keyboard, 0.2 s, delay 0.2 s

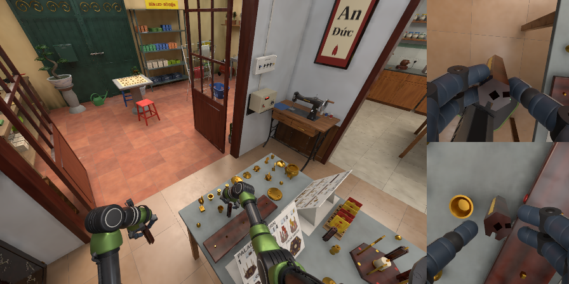R 101 901 554, 7 99 16, 92 0 -40, 37, tips 0 -28 145, 12 27 146, -12 26 147. L -275 685 312, -10 98 14, 80 0 60, 17, tips 0 16 146, 12 -16 146, -12 -20 146. Base. Head -6 38. Camera 1841, 0 61 79, 100 0 0

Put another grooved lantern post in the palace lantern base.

R> d1 f1 s1 x5 thumb 0 -1 0 middle 0 2 0 L> x15
